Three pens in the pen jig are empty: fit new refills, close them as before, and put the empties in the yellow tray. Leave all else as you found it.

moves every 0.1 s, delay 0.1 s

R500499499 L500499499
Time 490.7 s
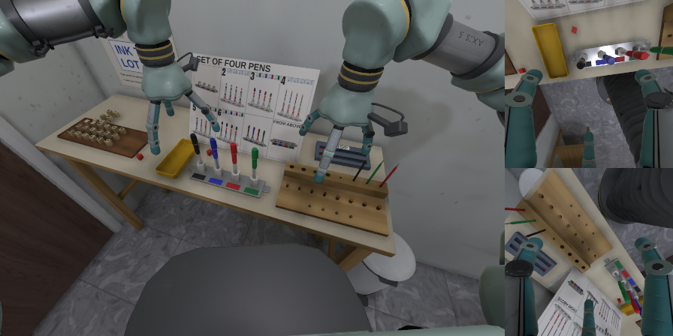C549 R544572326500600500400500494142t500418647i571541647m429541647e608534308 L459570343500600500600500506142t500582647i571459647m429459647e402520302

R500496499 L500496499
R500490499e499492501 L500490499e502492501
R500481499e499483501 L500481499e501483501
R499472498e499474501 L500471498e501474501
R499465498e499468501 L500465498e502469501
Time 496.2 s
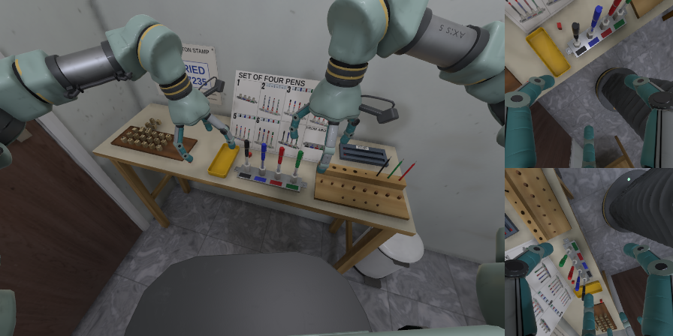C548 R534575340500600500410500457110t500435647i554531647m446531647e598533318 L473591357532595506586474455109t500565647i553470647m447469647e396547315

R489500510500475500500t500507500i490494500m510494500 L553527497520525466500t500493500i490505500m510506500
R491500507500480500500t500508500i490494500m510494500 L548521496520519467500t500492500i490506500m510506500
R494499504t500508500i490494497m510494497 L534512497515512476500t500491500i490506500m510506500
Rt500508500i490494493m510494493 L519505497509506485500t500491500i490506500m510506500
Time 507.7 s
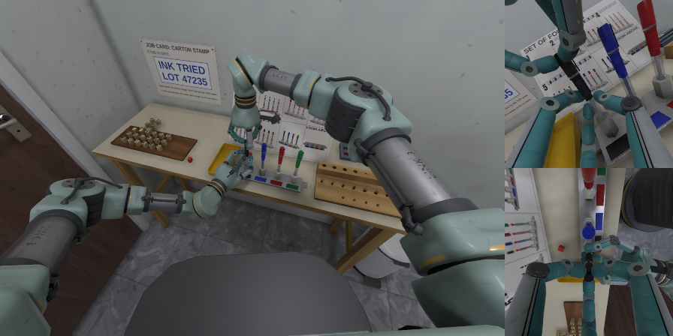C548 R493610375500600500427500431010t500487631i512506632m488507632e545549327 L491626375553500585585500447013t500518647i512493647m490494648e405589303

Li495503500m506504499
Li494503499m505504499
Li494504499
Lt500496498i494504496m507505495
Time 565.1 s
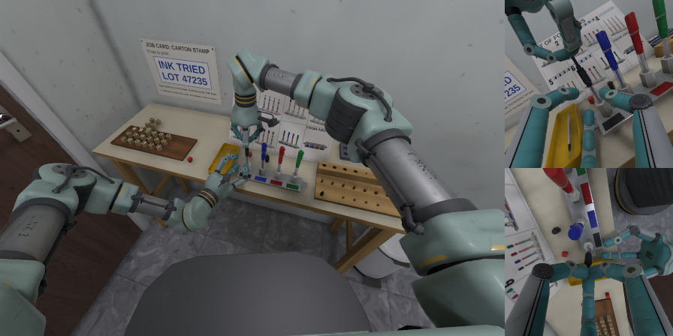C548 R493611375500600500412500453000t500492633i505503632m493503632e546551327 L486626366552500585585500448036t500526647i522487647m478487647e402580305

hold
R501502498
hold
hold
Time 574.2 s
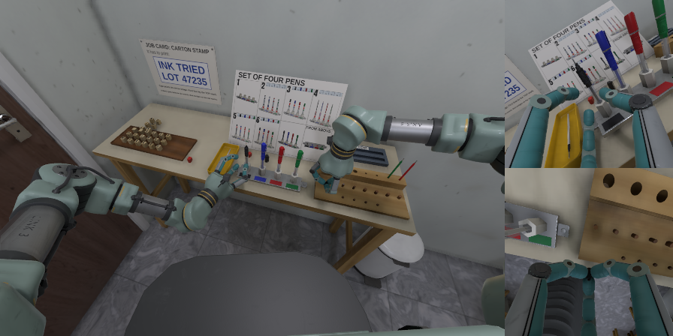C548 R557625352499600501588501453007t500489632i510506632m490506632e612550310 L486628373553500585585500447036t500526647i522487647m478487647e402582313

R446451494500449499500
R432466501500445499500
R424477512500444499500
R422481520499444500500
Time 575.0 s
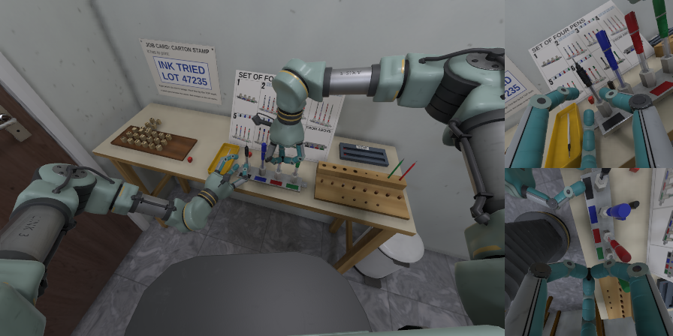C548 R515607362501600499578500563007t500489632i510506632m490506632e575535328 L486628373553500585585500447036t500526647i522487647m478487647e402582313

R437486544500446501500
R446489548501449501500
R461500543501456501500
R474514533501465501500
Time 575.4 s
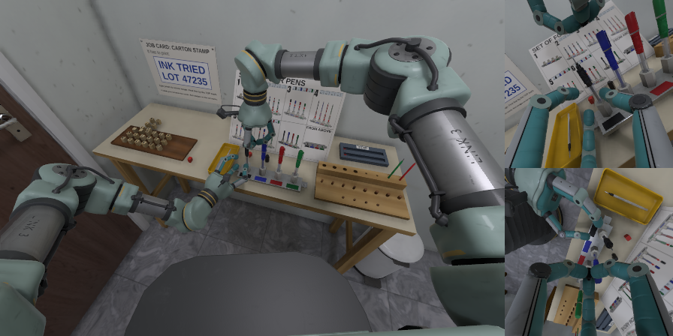C548 R496602370500600499532501595007t500489632i510506632m490506632e550533326 L485626366552500585585500448036t500526647i522487647m478487647e402580305

R487522520501476500500i489492491
R495522509
R500518503
R501514500
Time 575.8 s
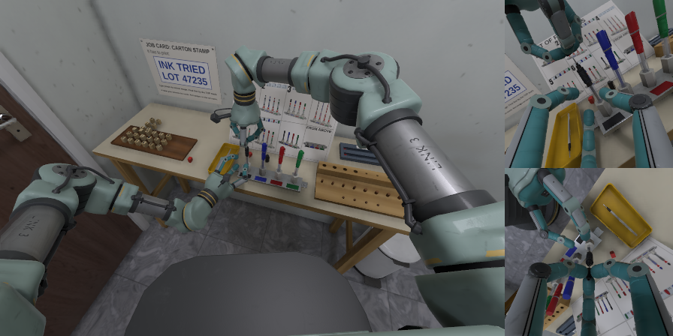C548 R492609375501600499512501599007t500489632i510506632m490506632e542539326 L486626366552500585585500448036t500526647i522487647m478487647e402580305

R501512499
R501511498
R501508498501506501500
R502505498501515501500
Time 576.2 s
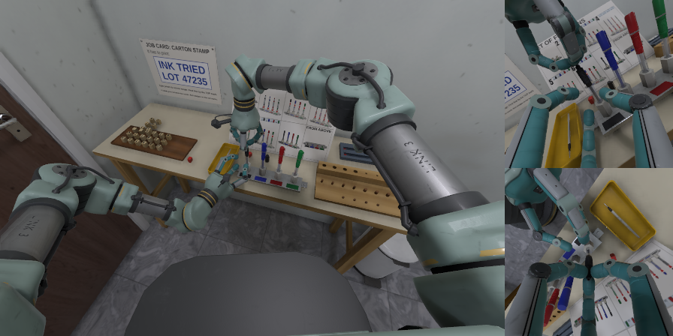C548 R492613375500600500512500599007t500489632i510506631m490506632e542541326 L485626366552500585585500448036t500526647i522487647m478487647e402580305

R502502498500524501500
R502502498500530500500
R501502498500526500500
R500502498500517500500
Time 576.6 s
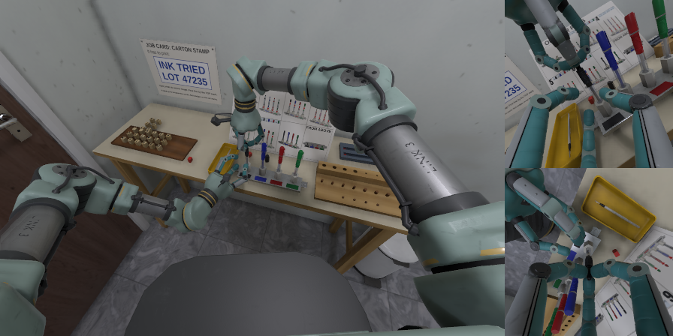C548 R493615382500600501539500592007t500489632i511506632m490506632e543543333 L486628373553500585585500447036t500526647i522487647m478487647e402582313

hold
hold
hold
hold
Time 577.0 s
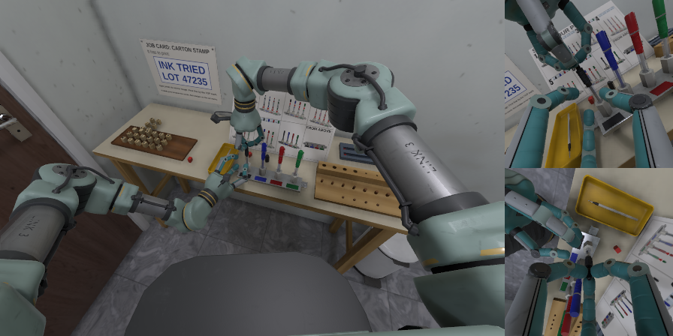C548 R493615382500600501545499589007t500489632i511506632m491506632e543543333 L486628373553500585585500447036t500526647i522487647m478487647e402582313

hold
R501499499500500500500
hold
hold
hold
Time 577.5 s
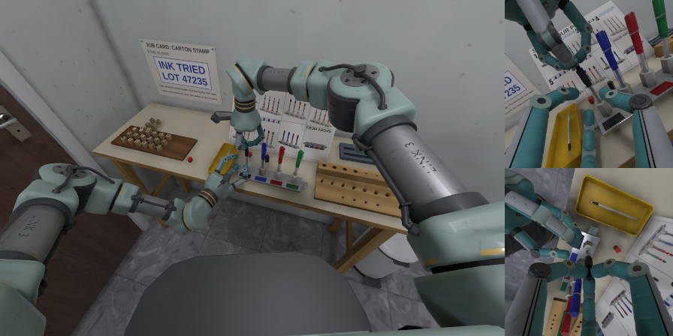C548 R493615382500600501545499589007t500489632i511506632m490506632e543543333 L486628373553500585585500447036t500526647i522487647m478487647e402582313

hold
hold
Rm512493491
Rt500504497i494496496m506496496
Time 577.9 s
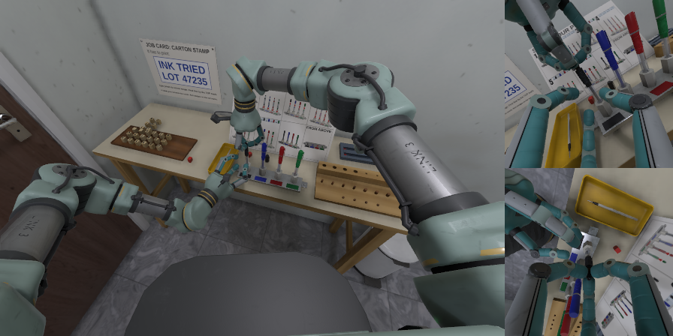C548 R492613375500600501544499590007t500489632i511506632m490506632e543541326 L486626366552500585585500448036t500526647i522487647m478487647e402580305

Rt500499500i500500501m501500500
Rt500498500i501501500m499501500
Rt500498500i502501500m498501500
hold
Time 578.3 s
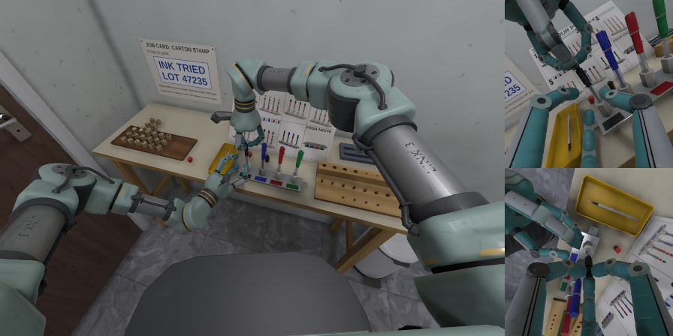C548 R492613375500600501545500590011t500487632i512507632m489507632e543541326 L485626366552500585585500448036t500526647i522487647m478487647e402580305

hold
R501499498500493500500
R501500497499483500500t500499500m499501500
R501500497499475500500
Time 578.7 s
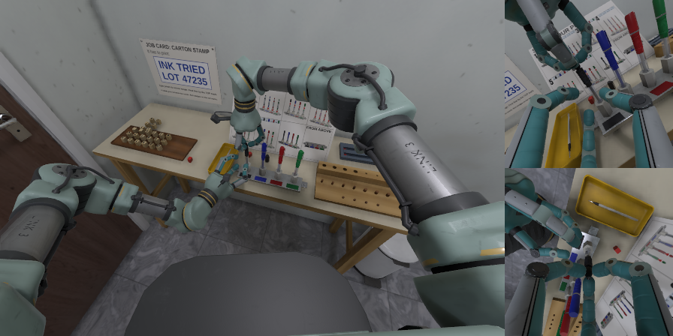C548 R492613375500600500539500592012t500486632i513507632m488507632e543541326 L485626366552500585585500448036t500526647i522487647m478487647e402580305

R501500497500471500500t500500501m501500500
R501499498500476500500t500505500i496498500m504497500
Rt500505500
R502498499500493500500t500505500i496498500m502499500
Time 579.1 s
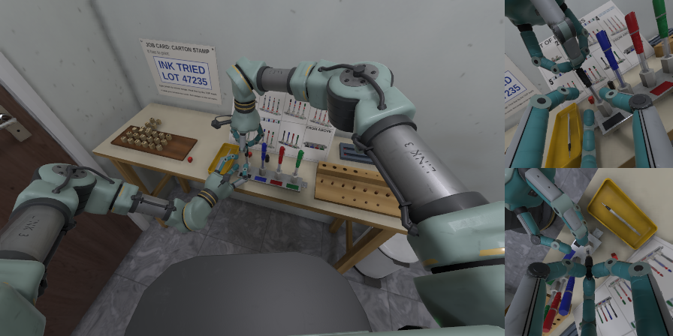C548 R492613375500600500514500599008t500489633i511506633m490506633e543541326 L486626366552500585585500448036t500526647i522487647m478487647e402580305

Rt500502498i497499497m503498497
Rt500505495i492495493m509495493
Rt500509492i487492489m514492488
R501499498
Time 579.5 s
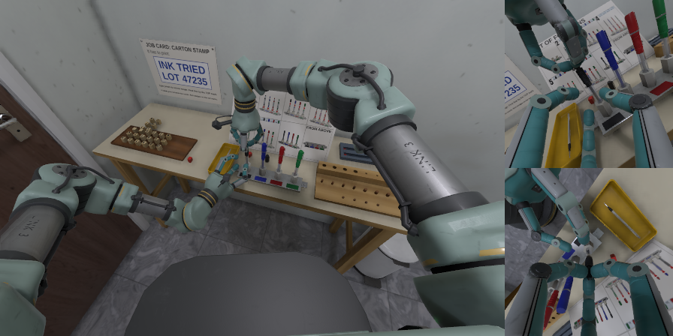C548 R492613375500600500511500599007t500489632i510506632m490506632e543541326 L485626366552500585585500448036t500526647i522487647m478487647e402580305

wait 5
R502499498
hold
R502499497
hold
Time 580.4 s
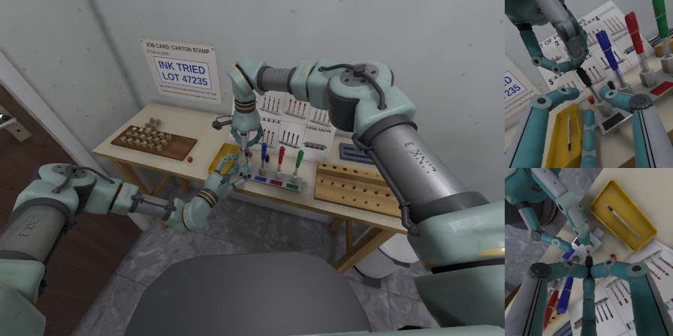C548 R493613375500600500511500599007t500489632i510506632m490506632e543541326 L486626366552500585585500448036t500526647i522487647m478487647e402580305

hold
hold
R502499499500503500500
R502499499500517500500t500510493i486492488m515492487
R502499499500532500500i485492488
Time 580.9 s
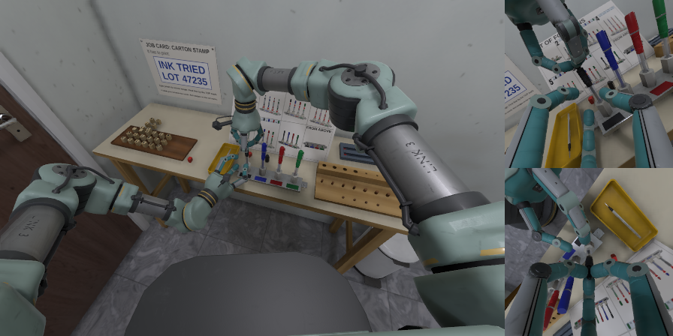C548 R493613375500600500513500599007t500490632i510506632m490506632e543541326 L485626366552500585585500448036t500526647i522487647m478487647e402580305

R501497498500535500500t500508494i487493490m514493489
R501495498500532500500t500506495i489495492m511494491
R501495498500540500500
R501495498500555500500
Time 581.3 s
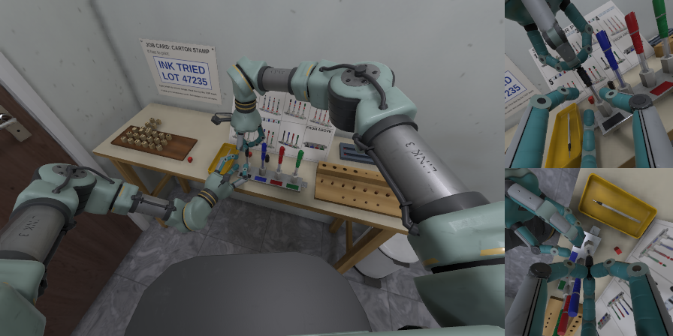C548 R493613375500600500546500589007t500489632i511505632m490506632e543541326 L486626366552500585585500448036t500526647i522487647m478487647e402580305

R501497498500569500500
R501498498500576500500t500507495i488495491m512494490
R501498498500579500500t500508494i487494490m513493489
R501498498500580500500t500509493i485493488m515492487
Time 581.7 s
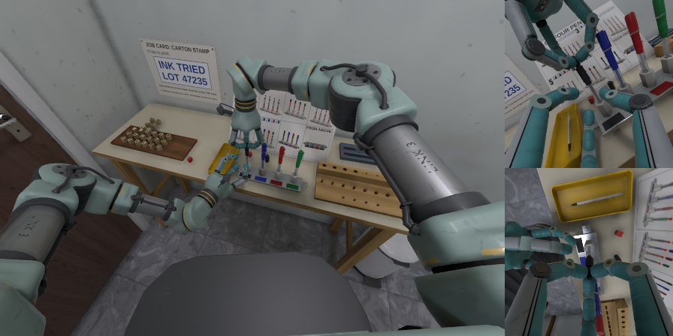C548 R493613375500600500593500537007t500489632i511505632m490506632e544542326 L486626366552500585585500448036t500526647i522487647m478487647e402580305

R501498498500581500500t500510493
R501498498500581500500
R501498498500581500500
R501498498500581500500
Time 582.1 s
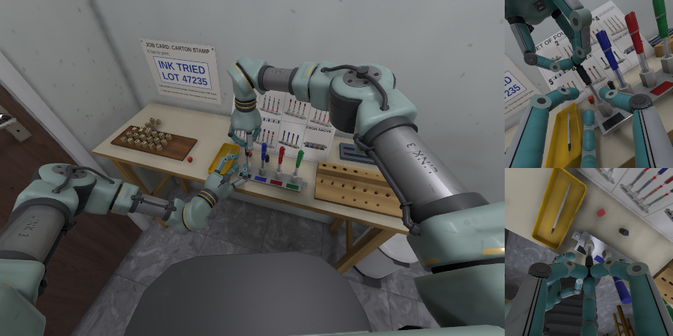C548 R493613375500600500588500453007t500489632i511505632m490506632e544543326 L486626366552500585585500448036t500526647i522487647m478487647e402580305

R501498498500581500500e498511501
R501498498500581500500
R501499498500581500500
R501499498500580500500
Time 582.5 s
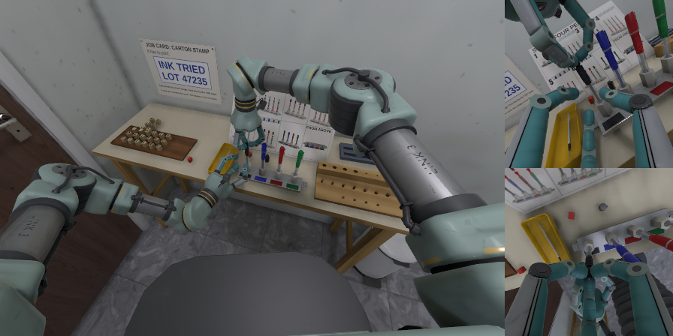C548 R493612375500600500521500402007t500490632i511505632m490506632e545545327 L486626366552500585585500448036t500526647i522487647m478487647e402580305

R501499498500580500500
R501499498500580500500
R501499498500581500500
R501499498500581500500
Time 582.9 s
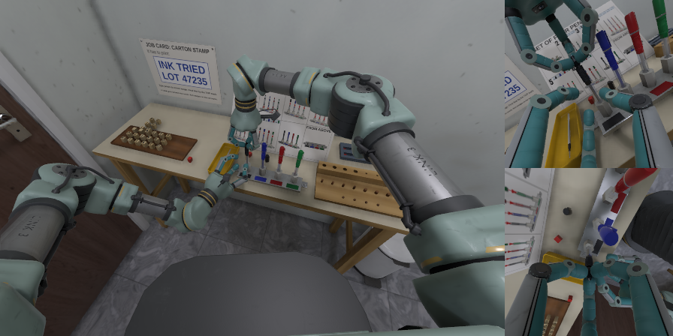C548 R493612375500600500439500421007t500490632i511505632m490506632e545546327 L485626366552500585585500448036t500526647i522487647m478487647e402580305

R501498498500581500500
R501498498500581500500
R501498498500581500500
R501499498500577500500
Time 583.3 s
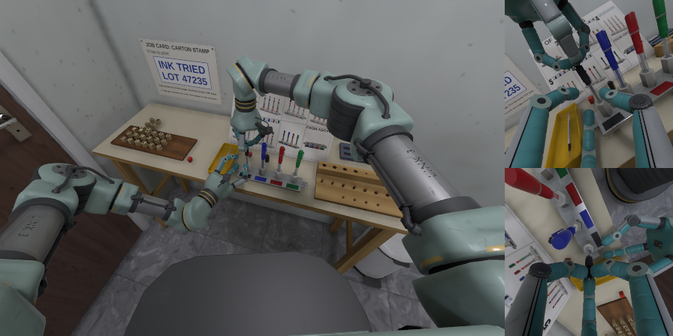C548 R493612375500600500400500496007t500490632i511505632m490506632e545548327 L485626366552500585585500448036t500526647i522487647m478487647e402580305

R501501499500560500500
R501503499500540500500t500507495i487495491m512493490
R501503498500521500500t500502498i495498497m504498497
R501502498t500499500i501500500m499500500
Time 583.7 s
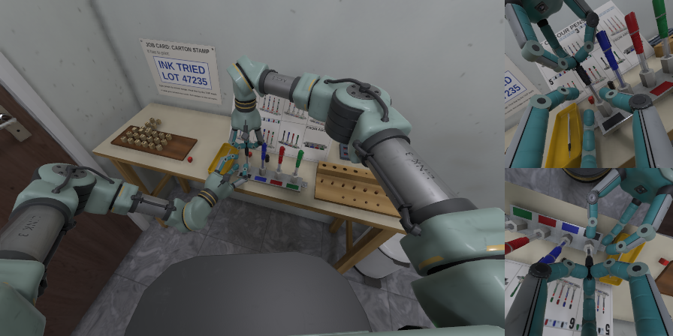C548 R493613375500600500417500556007t500489632i511505632m490506632e545550327 L485626366552500585585500448036t500526647i522487647m478487647e402580305

Rt500498500i502501500m498501500
Rt500497500i503502500m498501500
hold
R501498498t500499500i501501500m499501500
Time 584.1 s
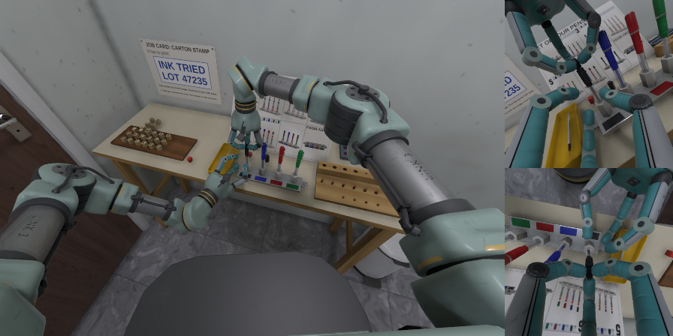C548 R493613375500600500420500560012t500486632i513507632m488507632e545551327 L485626366552500585585500448036t500526647i522487647m478487647e402580305

R501493498500496500500t500499500
R501489498500489500500m499500500
R501489499500469500500
R501493499500448500500
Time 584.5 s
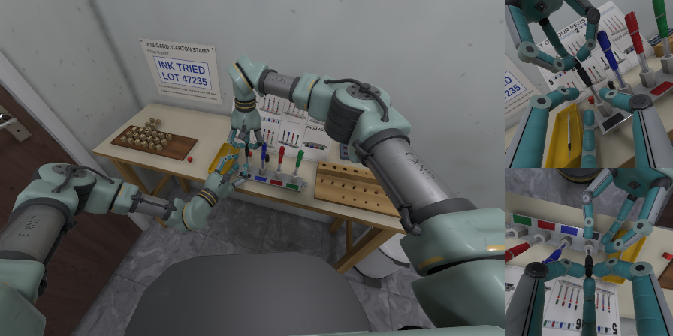C548 R493611375500600500414500551014t500486632i513507632m487508632e545549327 L486626366552500585585500448036t500526647i522487647m478487647e402580305

R501496499500431500500
R501497499500424500500
R501498498500421500500
R501498498500420500500
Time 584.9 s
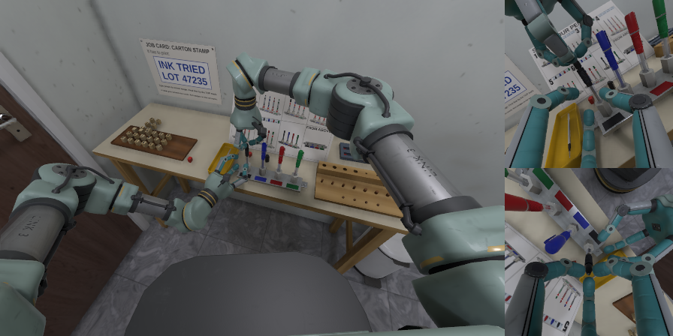C548 R493611375500600500403500477014t500485632i513507632m487507632e545546327 L486626366552500585585500448036t500526647i522487647m478487647e402580305

R501499498500419500500
R501499498500419500500
R501499498500419500500
R501498499500420500500
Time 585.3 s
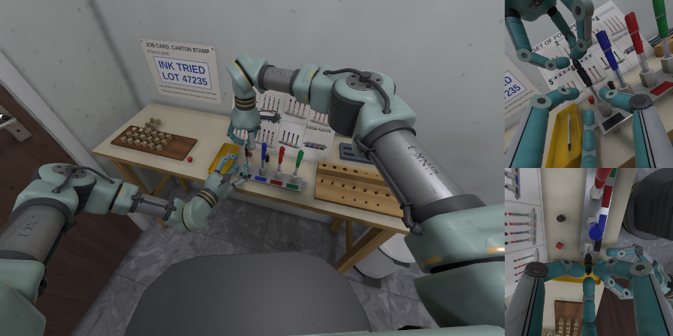C548 R493611375500600500455500411014t500485632i513507632m487507632e545544327 L485626366552500585585500448036t500526647i522487647m478487647e402580305

R501498499500420500500
R501498499500420500500
R501499498500419500500
R501499498500419500500
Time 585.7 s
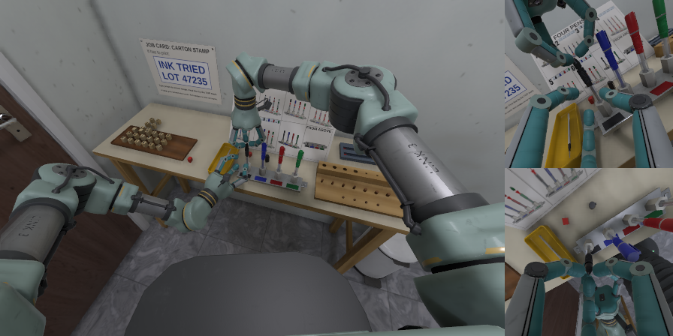C548 R493611375500600500539500408014t500485632i513507632m487507632e544542326 L485626366552500585585500448036t500526647i522487647m478487647e402580305

R501499498500419500500
R501498498500419500500
R501498498500419500500
R501498498500419500500
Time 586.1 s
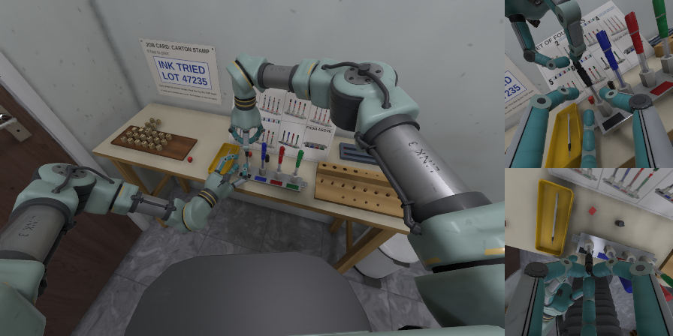C548 R493611375500600500596500471014t500485632i513507632m487507632e544541326 L486626366552500585585500448036t500526647i522487647m478487647e402580305

R501499498500420500500
R501499499500420500500
R501499499500420500500
R501499499500422500500
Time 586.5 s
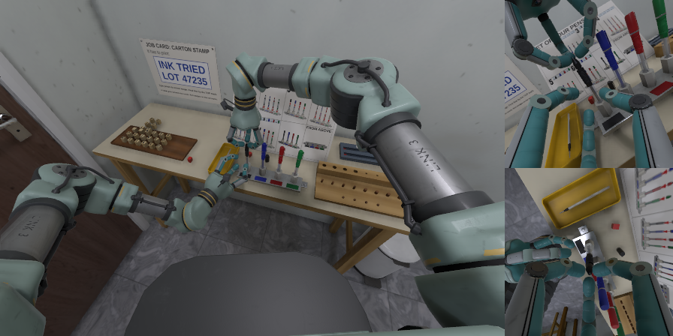C548 R493611375500600500584500554014t500485632i513507632m487507632e543540326 L486626366552500585585500448036t500526647i522487647m478487647e402580305

R502504498500435500500
R501508498500453500500
R501508498499472500500
hold
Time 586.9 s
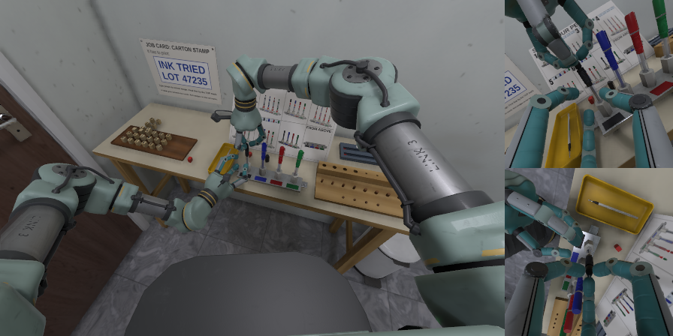C548 R493613375500600500539500592014t500485632i513507632m487507632e543540326 L486626366552500585585500448036t500526647i522487647m478487647e402580305

hold
hold
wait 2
Rt500504500i497499500m503498500
Ri496498500m504498500
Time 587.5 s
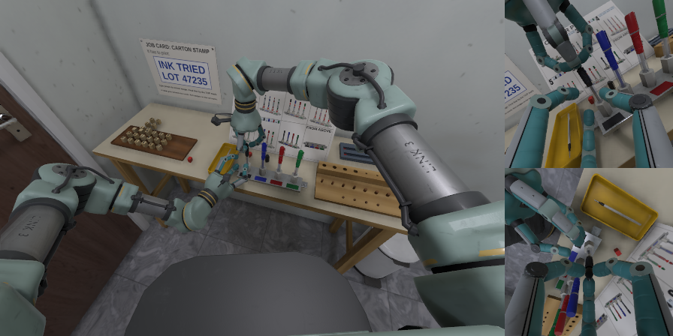C548 R493613375500600499535500594014t500486632i513507632m487507632e543541326 L486626366552500585585500448036t500526647i522487647m478487647e402580305

Rt500504500m504498500
Rt500499500i500501500m500500499
Rt500503497i495497496m506497495
Rt500508494i489494491m511493491
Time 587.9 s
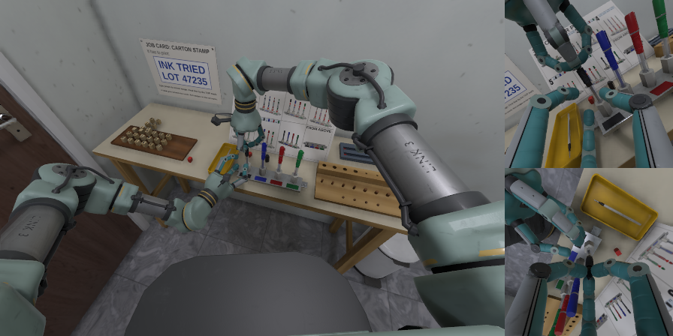C548 R493613375500600499535500594009t500488632i511506633m489506633e543541326 L486626366552500585585500448036t500526647i522487647m478487647e402580305

R501499498501501500500t500511493i485491488m515491488
R501497498501508500500m514492489
R501495498501518500500
R501494498500538500500t500510493e499506500
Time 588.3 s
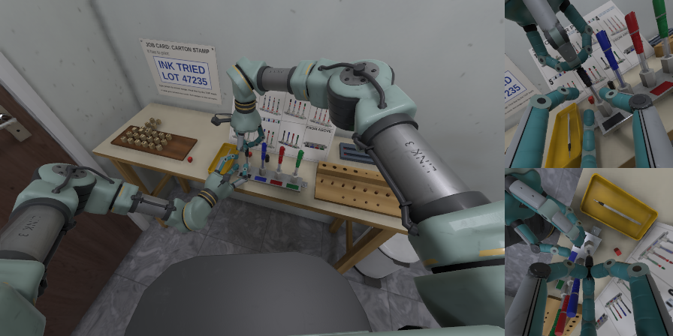C548 R493613375500600500539500592007t500489632i510506632m490505632e543540326 L486626366552500585585500448036t500526647i522487647m478487647e402580305

R501495498500557500500e499507500
R501497498500571500500
R501498498500577500500
R501498499500579500500
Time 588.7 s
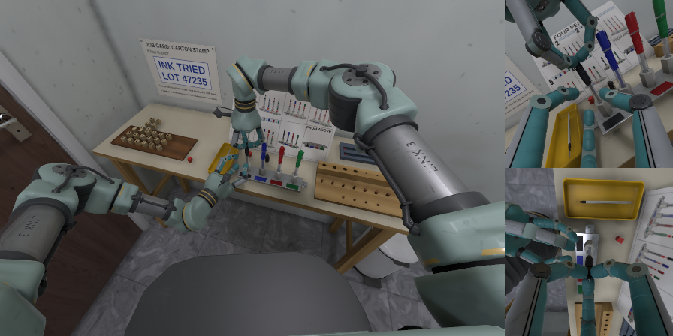C548 R493613375500600500583500555007t500489632i510506632m490505632e543542326 L485626366552500585585500448036t500526647i522487647m478487647e402580305

R501498498500580500500
R501498498501581500500
R501498498501581500500
R501498498501581500500
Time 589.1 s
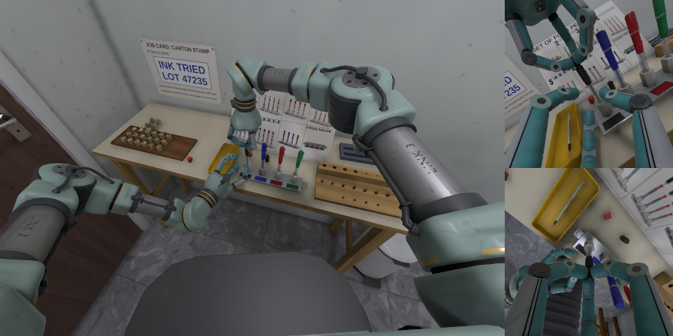C548 R493613375500600500596500473007t500489632i510506632m490505632e544543326 L486626366552500585585500448036t500526647i522487647m478487647e402580305

R501498498500580500500
R501498498500580500500
R501498498500581500500
R502498498500581500500
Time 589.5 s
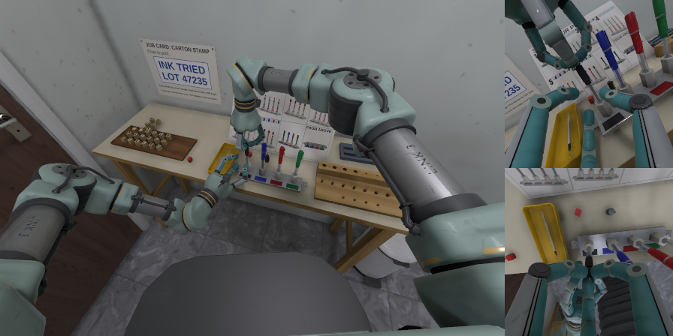C548 R493613375500600500542500409007t500489632i510506632m490505632e544544326 L486626366552500585585500448036t500526647i522487647m478487647e402580305

R501498498500581500500
R501498498500581500500i487490488m515493489
R501498498500581500500
R501498498500581500500
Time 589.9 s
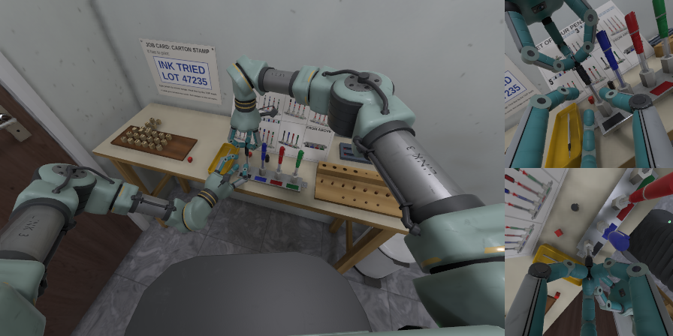C548 R493612375500600500457500410007t500489632i510506632m490505632e544545327 L486626366552500585585500448036t500526647i522487647m478487647e402580305

R501498498500580500500
R501499498500580500500e498512500
R501499498500581500500
R501499498500581500500
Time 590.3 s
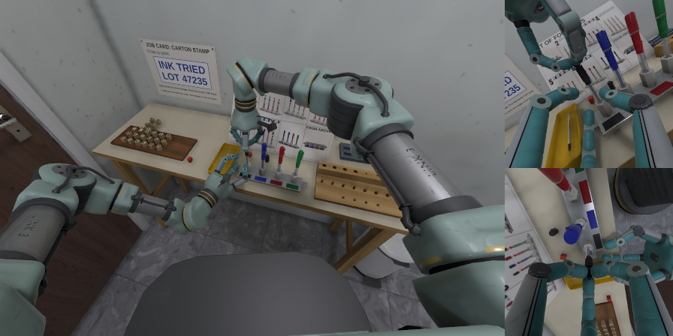C548 R493612375500600500403500474007t500489632i510506632m490505632e545548327 L485626366552500585585500448036t500526647i522487647m478487647e402580305

R501499498500578500500
R501501498500560500500
R501504498500540500500t500508495i489492491m512495492
R501504498500521500500t500503498i496497497m504498497
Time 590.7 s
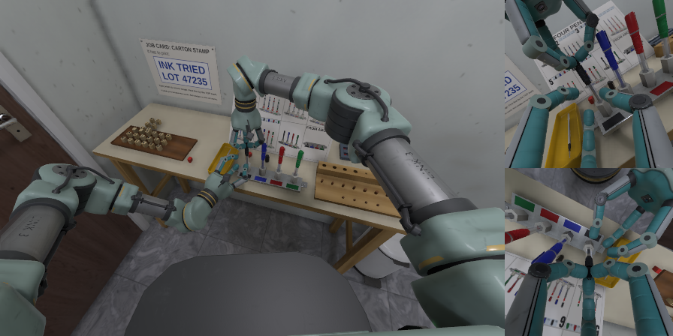C548 R493613375500600500413500549007t500489632i510506632m490505632e545550327 L485626366552500585585500448036t500526647i522487647m478487647e402581305

Rt500499500i501500500m499500500
Rt500498500i502501500m498501500
Rt500497500i502502500m497501500
Rm498501500
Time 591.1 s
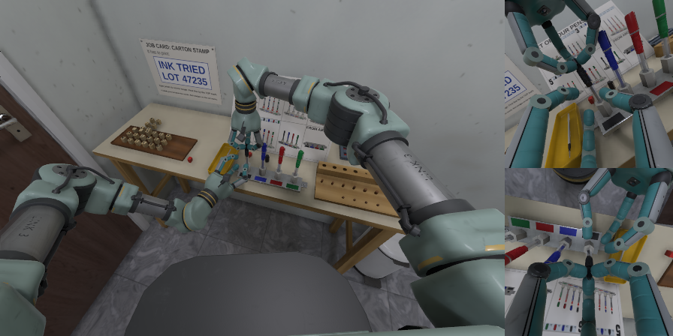C548 R493614375500600500420500560010t500487632i512507632m489506632e545551327 L485626366552500585585500448036t500526647i522487647m478487647e402581305

R501498499500499500500i501501500
R501493499500496500500
R501488498500489500500t500499500m500501500
R501488498500469500500
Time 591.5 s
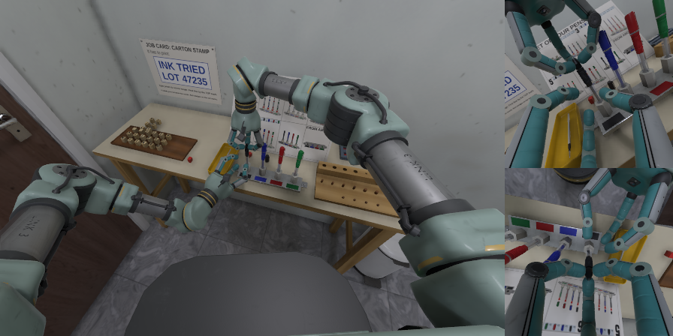C548 R493613375500600500418500557013t500486632i513508632m487507632e545550327 L486626366552500585585500448036t500526647i522487647m478487647e402581305

R501492498500448500500
R501496499501431500500
R501498499500424500500
R501498498500421500500
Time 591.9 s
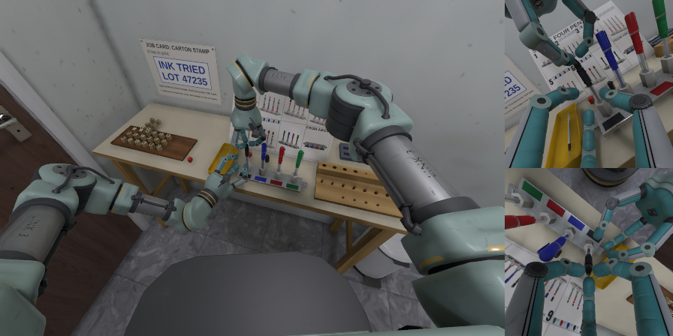C548 R493611375500600500400500498014t500485632i513508632m488507632e545547327 L486626366552500585585500448036t500526647i522487647m478487647e402581305

R501499498500420500500
R501498498500419500500
R501498498500419500500
R501498498500419500500
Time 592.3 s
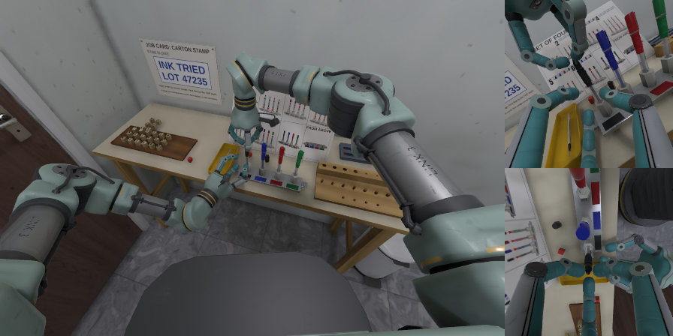C548 R493611375500600500437500422014t500485632i513508632m488507632e544545327 L486626366552500585585500448036t500526647i522487647m478487647e402581305

R501499499500419501500
R501499499500419501500
R501499499500420500500
R502498498500420500500
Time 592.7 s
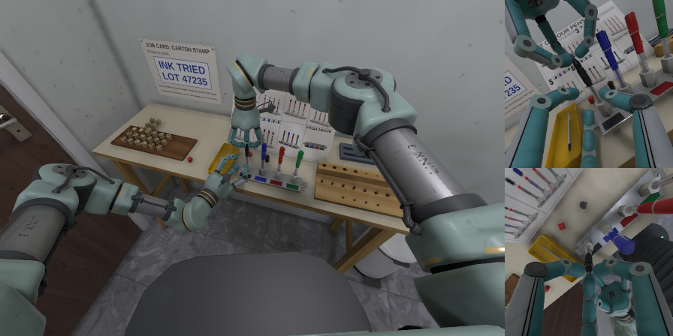C548 R493611375500600500519500402014t500485632i513508632m488507632e544543326 L486626366552500585585500448036t500526647i522487647m478487647e402581305

R501498498500420500500
R501498498500419500500
R501499498500419500500
R501499498500419500500
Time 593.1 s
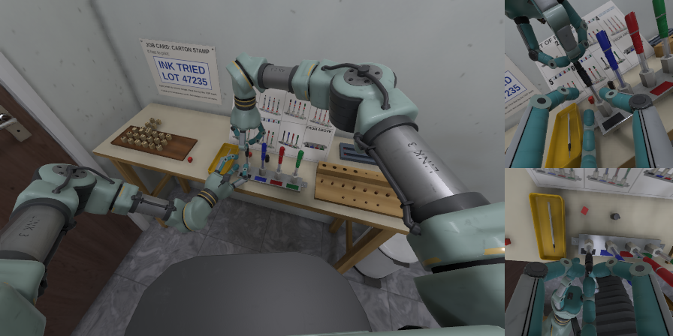C548 R493611375500600500587499451014t500485632i513508632m488507632e544541326 L485626366552500585585500448036t500526647i522487647m478487647e402581305

R501499498500419501500
R501499499500419501500
R501499499500420500500
R501498499500420500500
